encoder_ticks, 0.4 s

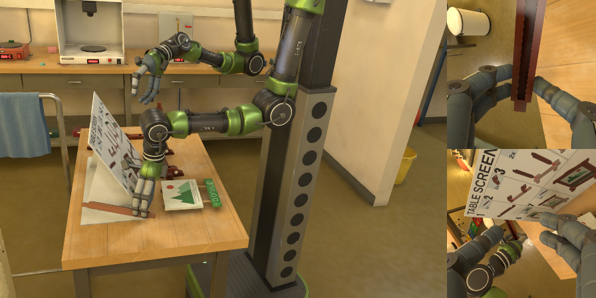R joints -14 -23 133 -142 38 -36, 456 -49 316, 51 37 -78, -62 -47 -63, 38, tips 0 -28 145, 12 27 147, -12 27 147. L joints -2 2 90 6 -91 60, 522 257 98, 35 45 -82, -41 -71 -57, 16, tips 0 18 144, 12 -15 146, -12 -15 146. Torso joints 780. Base. Camera 704 1096 721, -39 -81 -45, -91 40 8
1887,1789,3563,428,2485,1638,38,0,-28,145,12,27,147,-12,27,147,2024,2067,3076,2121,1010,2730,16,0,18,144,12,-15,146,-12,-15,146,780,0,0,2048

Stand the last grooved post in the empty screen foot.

1887,1789,3563,428,2485,1638,38,0,-28,146,12,27,146,-12,27,147,1931,2045,3100,1908,1066,2739,1,0,-8,131,12,7,137,-12,6,137,780,0,0,2048
